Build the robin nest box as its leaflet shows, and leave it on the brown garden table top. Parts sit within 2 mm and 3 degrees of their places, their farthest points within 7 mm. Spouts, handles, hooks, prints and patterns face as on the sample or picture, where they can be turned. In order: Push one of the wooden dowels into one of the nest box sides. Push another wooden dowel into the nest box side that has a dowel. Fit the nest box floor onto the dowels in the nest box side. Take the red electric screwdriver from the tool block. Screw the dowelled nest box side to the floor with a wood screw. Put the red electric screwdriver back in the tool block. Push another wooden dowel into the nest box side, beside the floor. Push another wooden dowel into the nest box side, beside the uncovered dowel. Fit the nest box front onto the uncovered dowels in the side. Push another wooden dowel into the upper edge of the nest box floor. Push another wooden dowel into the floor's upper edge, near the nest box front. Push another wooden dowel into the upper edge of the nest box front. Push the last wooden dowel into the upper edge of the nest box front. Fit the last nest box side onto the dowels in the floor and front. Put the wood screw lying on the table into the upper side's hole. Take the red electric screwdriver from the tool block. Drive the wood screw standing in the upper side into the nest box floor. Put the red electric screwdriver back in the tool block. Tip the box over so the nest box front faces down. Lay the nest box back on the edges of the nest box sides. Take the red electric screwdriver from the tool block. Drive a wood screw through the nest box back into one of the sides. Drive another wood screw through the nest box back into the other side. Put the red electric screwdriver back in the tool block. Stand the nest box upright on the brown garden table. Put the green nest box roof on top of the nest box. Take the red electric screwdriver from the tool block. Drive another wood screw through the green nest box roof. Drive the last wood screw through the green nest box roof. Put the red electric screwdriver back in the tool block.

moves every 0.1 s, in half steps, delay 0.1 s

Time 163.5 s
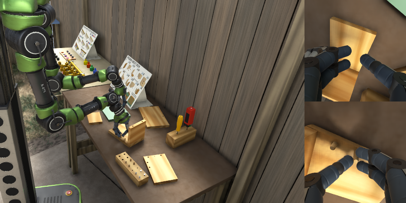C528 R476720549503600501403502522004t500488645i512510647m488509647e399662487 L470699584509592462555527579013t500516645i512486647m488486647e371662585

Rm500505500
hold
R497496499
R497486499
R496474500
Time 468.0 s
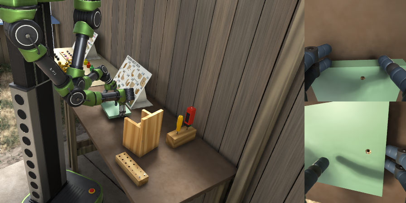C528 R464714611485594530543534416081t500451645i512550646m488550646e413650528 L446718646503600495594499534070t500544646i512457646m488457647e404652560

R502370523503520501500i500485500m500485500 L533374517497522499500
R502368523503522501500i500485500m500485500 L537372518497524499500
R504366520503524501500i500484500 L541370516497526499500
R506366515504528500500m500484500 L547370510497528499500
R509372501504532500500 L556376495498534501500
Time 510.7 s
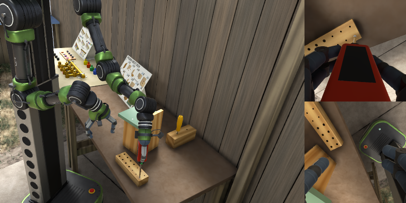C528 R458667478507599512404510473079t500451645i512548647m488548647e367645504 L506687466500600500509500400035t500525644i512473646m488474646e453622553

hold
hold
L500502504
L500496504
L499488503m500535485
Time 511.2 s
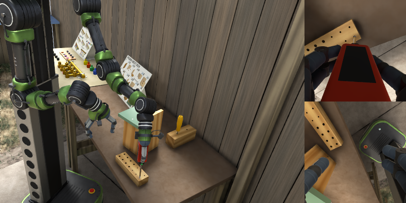C528 R458667478507599512404510473079t500451645i512548647m488548647e367645504 L506687466500600499509499400035t500525644i512473646m488474646e453622552

L497478503
L497464503
L497452503
L497444503
L497442503
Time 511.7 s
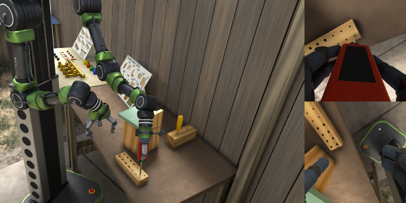C528 R458667478507599512404510473079t500451645i512548647m488548647e367645504 L506682466500600499509499400035t500525644i512473646m488474646e453623553

L499454503
L499470503
hold
hold
hold
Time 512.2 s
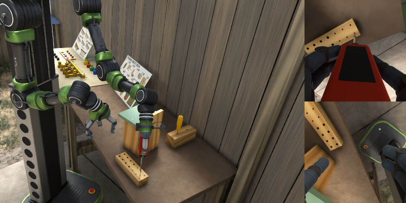C528 R458667478507599512404510473079t500451645i512548647m488548647e367645504 L506676466500600499509499400035t500525644i512473646m488474646e453623553

hold
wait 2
L500478511498500501500
L502458523494500502500
L506444558487498505500
L506442597478494509500
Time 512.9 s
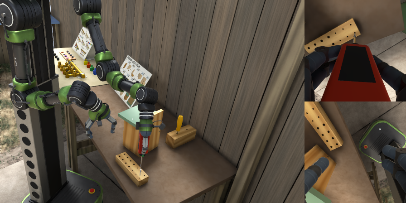C528 R458667478507599512404510473079t500451645i512548647m488548647e367645504 L506674466500600499509499400035t500525644i512473646m488474646e453623554

L500438625473490513500
L488432638472486515500
L477424638473482519500
L466420633476478520500
L458416628481474523500
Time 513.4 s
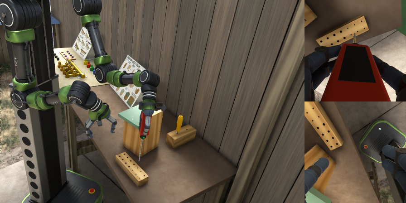C528 R458667478507599512404510473079t500451645i512548647m488548647e367645504 L505662487493598482516483403035t500525644i512473646m488474646e447635572

L452414624484472524500
L449412621487470527500
L449410621489470526500
L458414624495474515500
L471418628501478504500
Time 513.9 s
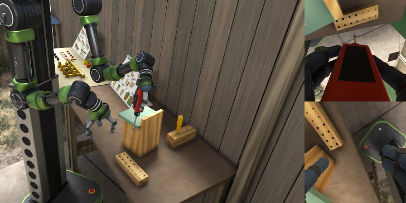C528 R458667478507599512404510473079t500451645i512548647m488548647e367645504 L497646510484593468536475410035t500525644i512473646m488474646e438641587

L490424633510480492500
L510432634516480487500
L536444630525476488500
L560456620532472489500
L584466605538472494500
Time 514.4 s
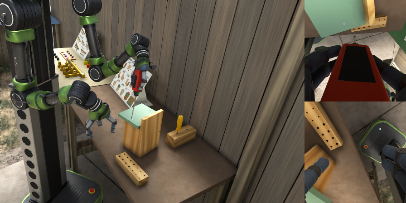C528 R458667478507599512404510473079t500451645i512548647m488548647e367645504 L495632534491595470548478415035t500525644i512473646m488474646e436643593

L597476589541474495500
L594488569538486494500
L578500551535496491500
L551518532524504490500
L526530518
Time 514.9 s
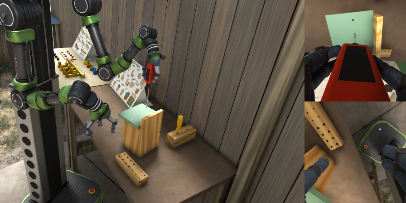C528 R459667478507599512404510473079t500451645i512548647m488548647e367645504 L511629552498600493559496419035t500525644i512473646m488474646e449639590

L510528509
hold
hold
hold
hold
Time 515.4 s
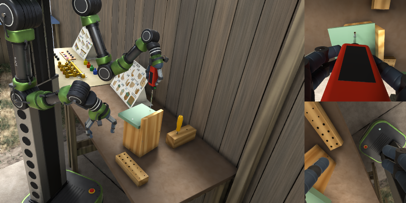C528 R458666478507599512404510473079t500451645i512548647m488548647e367645504 L515633554500600499557499418035t500525644i512473646m488474646e448639590

hold
L496504500
L496510500
L495518498
L496520500
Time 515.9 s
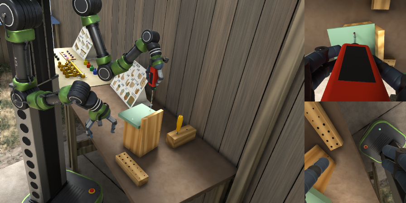C528 R458667478507599512404510473079t500451645i512548647m488548647e367645504 L515634554500600499557499418035t500525644i512473646m488474646e447639591

L496522500500498500500
L498522501
L498522501
L498524501500500500500
L496526501
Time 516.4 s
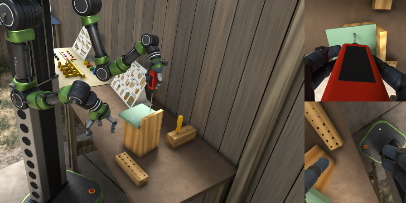C528 R458667478507599512404510473079t500451645i512548647m488548647e367645504 L515639554500600499558499418035t500525644i512473646m488474646e444641592

L496526501
L496522501
L496524501
hold
hold
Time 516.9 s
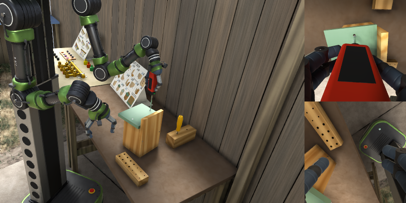C528 R458666478507599512404510473079t500451645i512548647m488548647e367645504 L514642554501600499558499419035t500525644i512473646m488474646e442641593

hold
L501522502
hold
hold
hold
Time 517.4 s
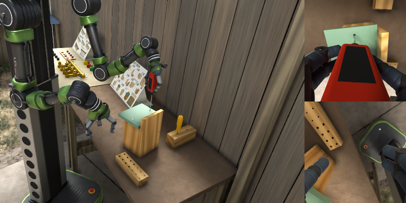C528 R458667478507599512404510473079t500451645i512548647m488548647e367645504 L514642554501600499558499419035t500525644i512473646m488474646e442641592

hold
L499522503
L499524503
L499526503
hold
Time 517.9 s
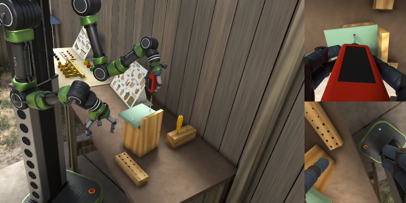C528 R458666478507599512404510473079t500451645i512548647m488548647e367645504 L514643554500600499558499419035t500525644i512473646m488474646e442641593

L499526503
hold
L501526502
L501528502
hold
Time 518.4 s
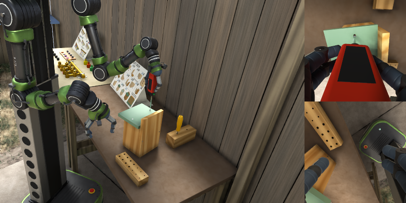C528 R458666478507599512404510473079t500451645i512548647m488548647e367645504 L514643554501600499558499419035t500525644i512473646m488474646e441641593

hold
hold
L499528503
hold
hold
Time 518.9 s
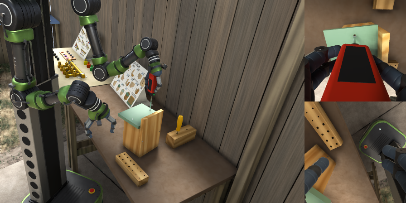C528 R458666478507599512404510473079t500451645i512548647m488548647e367645504 L514644554501600499559499419035t500525644i512473646m488474646e441641593

hold
hold
hold
hold
L500524500
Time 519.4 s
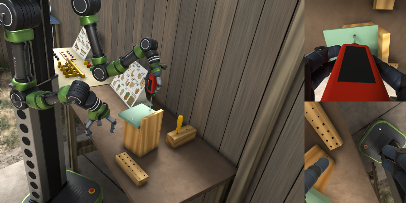C528 R458666478507599512404510473079t500451645i512548647m488548647e367645504 L514644554501600499559499419035t500525644i512473646m488474646e441642593

hold
hold
hold
L499524503
L499526503
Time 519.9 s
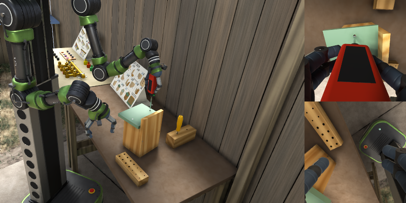C528 R458666478507599512404510473079t500451645i512548647m488548647e367645504 L514644554500600500559499419035t500525644i512473646m488474646e441642593

L499526503
L499528503
hold
hold
L501528502
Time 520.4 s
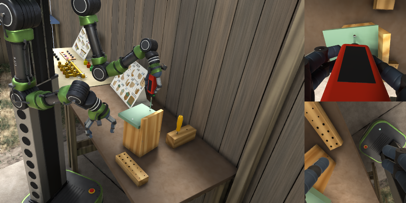C528 R458666478507599512404510473079t500451645i512548647m488548647e367645504 L514645554501600499559499419035t500525644i512473646m488474646e440642593

hold
L501528502
hold
L499528503
hold
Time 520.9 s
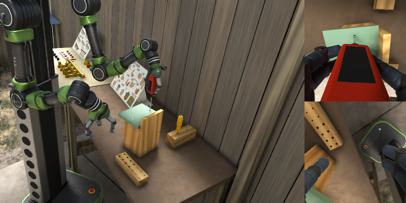C528 R458666478507599512404510473079t500451645i512548647m488548647e367645504 L514645554501600499559499419035t500525644i512473646m488474646e440642593

L499528503
hold
L500528500
hold
L500528500
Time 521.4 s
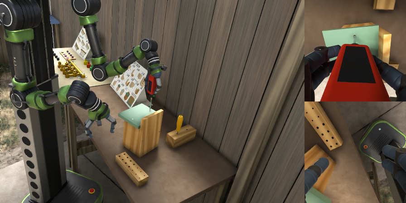C528 R458666478507599512404510473079t500451645i512548647m488548647e367645504 L514646554501600499559499419035t500525644i512473646m488474646e440642593

L501528502
L499528503
L499528503
hold
L501528502
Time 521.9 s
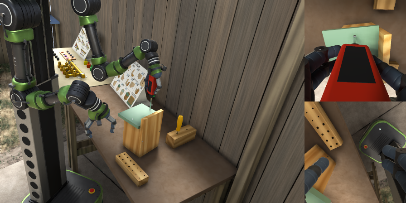C528 R458666478507599512404510473079t500451645i512548647m488548647e367645504 L514646554501600499559499419035t500525644i512473646m488474646e440642593

hold
L501528502
L499528503
L499528503
hold
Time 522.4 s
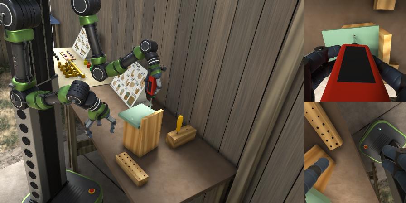C528 R458666478507599512404510473079t500451645i512548647m488548647e367645504 L514646554501600499559499419035t500525644i512473646m488474646e439642593

L499528503
hold
L498528501
hold
L500530500
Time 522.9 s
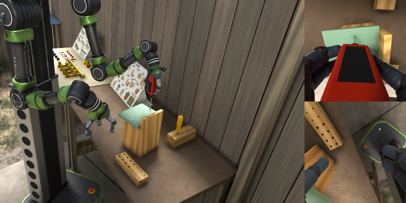C528 R458666478507599512404510473079t500451645i512548647m488548647e367645504 L514647554501600499559499419035t500525644i512473646m488474646e439642594

hold
hold
L499528503
hold
L499528503
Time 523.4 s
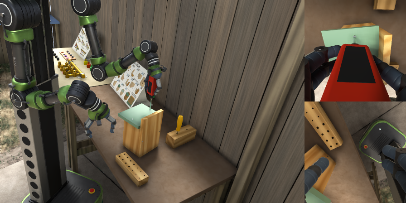C528 R458666478507599512404510473079t500451645i512548647m488548647e367645504 L514647554501600500559499420035t500525644i512473646m488474646e439642594

hold
L499530503
hold
hold
hold
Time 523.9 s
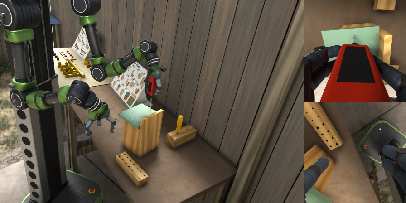C528 R458666478507599512404510473079t500451645i512548647m488548647e367645504 L514647554501600499560499420035t500525644i512473646m488474646e439642594

L501508502
L501484504501508502500
L507458508
L517436515499508498500
L537442535500500494500
L553468552500494489500
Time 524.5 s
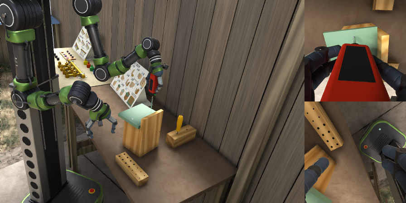C528 R459667478507599512404510473079t500451645i512548647m488548647e367645504 L517642555500600499557499418035t500525644i512473646m488474646e442641593

L563496563499490487500
L563510561500490489500
L547512544501492491500
hold
L510502509
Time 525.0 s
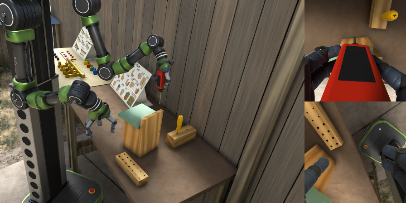C528 R458666478507599512404510473079t500451645i512548647m488548647e367645504 L527641565506600500561496421035t500525644i512473646m488474646e447640595

hold
hold
hold
L496498501
R498510501e502510499 L498508501e502508499
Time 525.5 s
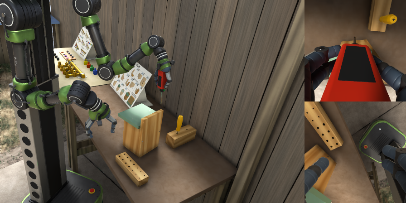C528 R458666478507599512404510473079t500451645i512548647m488548647e367645504 L528642566508600500562495422035t500525644i512473646m488474646e447640595

R498526501e502526499 L498524501e502526499
R498546501e500544500 L498544501e500542500
R497562499e498554501 L496560501e498554501
R497566499e498558501 L496564501e496558501
R497564499e498558501 L496562501e498558501
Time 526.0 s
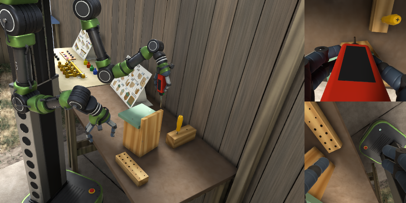C528 R458673478507599512404510473079t500451645i512548647m488548647e367650504 L528649566507600500562495422035t500525644i512473646m488474646e446645595

R498560501e500558500 L498558501e502558499
R496550501e504558499 L497548499e507556497
R496534501e506548498 L497532499e512544497
hold
hold
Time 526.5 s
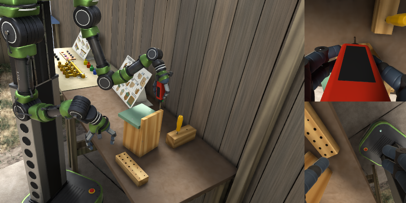C528 R458684478507599512404510473079t500451645i512548647m488548647e367662504 L528659566507600500562496422035t500525644i512473646m488474646e447657595

hold
hold
R498500501 L508508514505500496500
L523520525509498490500
L546522529508496486500
L569516522503494486500
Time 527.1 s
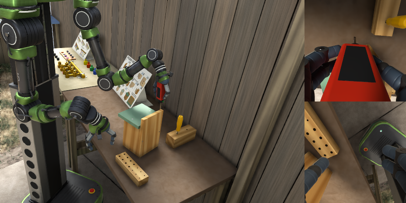C528 R458684478507599512404510473079t500451645i512548647m488548647e367662504 L529660567509600502562496422035t500525644i512473646m488474646e446658595

R498500501 L595508506494496491500
L615504487491498499500
L630508475490500508500
L636514470492502512500
L638520474495504515500
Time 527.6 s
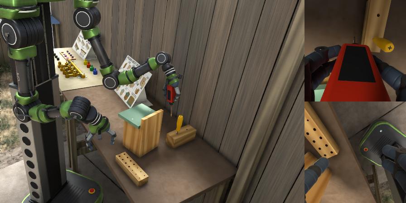C528 R458684478507599512404510473079t500451645i512548647m488548647e367662504 L547663568513599501563492423035t500525644i512473646m488474646e456654595

L633528478498504516500
L614536485501504514500
L589544491503502512500
L554548496503502507500
L527546498
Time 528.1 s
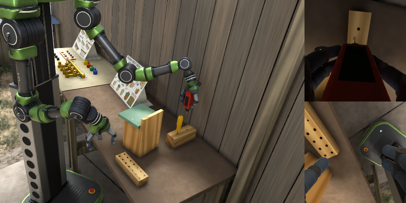C528 R459684478507599512404510473079t500451645i512548647m488548647e367662504 L572670565502600499562498422035t500525644i512473646m488474646e478639592

L508534499
hold
hold
hold
hold
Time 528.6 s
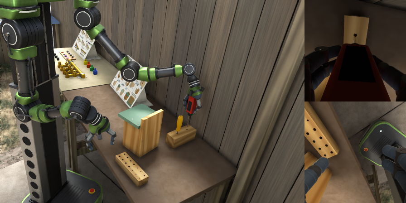C528 R458684478507599512404510473079t500451645i512548647m488548647e367662504 L576677565500600500562500421035t500525644i512473646m488474646e480637592

hold
hold
hold
L496494500
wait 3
L497504499
L497514499
L497522499
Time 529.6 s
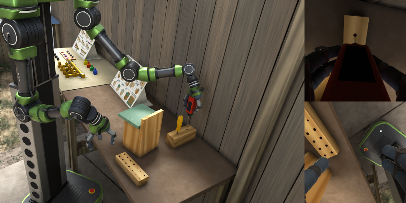C528 R458684478507599512404510473079t500451645i512548647m488548647e367662504 L575677565500600500562500421035t500525644i512473646m488474646e480637592

L497526499
L497526499
L498528501
L498532501
L498538501
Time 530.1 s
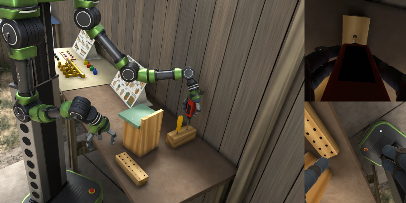C528 R458684478507599512404510473079t500451645i512548647m488548647e367662504 L576683564500600500562500421035t500525644i512473646m488474646e480638592

L496548500
L496552500
L496548500
L496540500
L496530500
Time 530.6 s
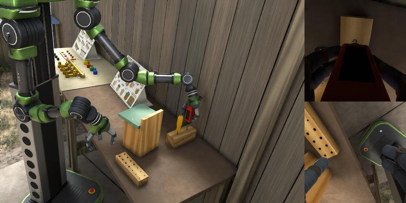C528 R459684478507599512404510473079t500451645i512548647m488548647e367662504 L576692565500600500562500421035t500525644i512473646m488474646e479638592

L496520500
L497510499
L497504499
hold
hold
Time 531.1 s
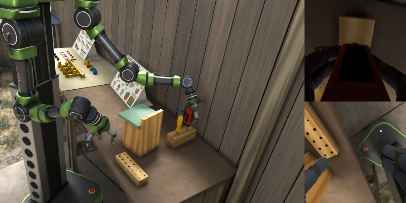C528 R459684478507599512404510473079t500451645i512548647m488548647e367662504 L576696565500600500562500421035t500525644i512473646m488474646e479638592

hold
Lt500468485i500527491m500527490
Lt500488497i500510498m500510498
L496496500t500501500i500499500m500499500
Lt500502500i500498500m500498500
Lt500502500i500497500m500497500
Lt500503500i500496500m500497500
Lt500507500i500494500m500494500
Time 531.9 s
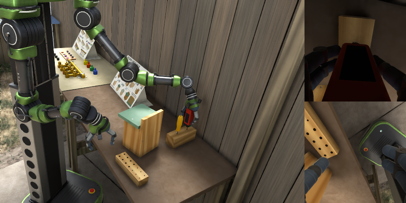C528 R458684478507599512404510473079t500451645i512548647m488548647e367662504 L576696564500600500562500421041t500529645i512471646m488471646e479638592

hold
L498500501t500505501
hold
hold
hold
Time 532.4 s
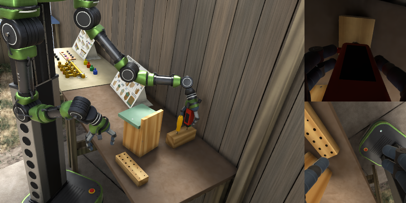C528 R458684478507599512404510473079t500451645i512548647m488548647e367662504 L575697564500600500562500421054t500537645i512465646m488465646e479638592

Rt500496500i500504500m500504500 L498474501t500504500i500495500m500495500
Rt500488500i500512500m500512500 L498448501t500512500i500487500m500487500
Rt500486500i500514500m500515500 L498410501t500520500i500479500m500479500
Rm500511500 L498382501t500523500i500477500m500477500
Rt500495500i500505500 L498362501
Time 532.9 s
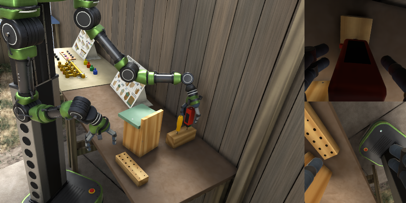C528 R458684478507599512404510473103t500439645i512560647m488560647e367662504 L576689564500600500562500421086t500552646i512449647m488449647e479638592

L497354499
L497362499
L496378501
L496400501
L496424501
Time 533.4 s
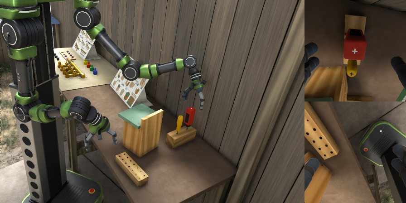C528 R458684478507599512404510473109t500436645i512563647m488563647e367662504 L576663564501600500562500421109t500564646i512438646m488438647e483635592

L498450501
hold
hold
hold
hold
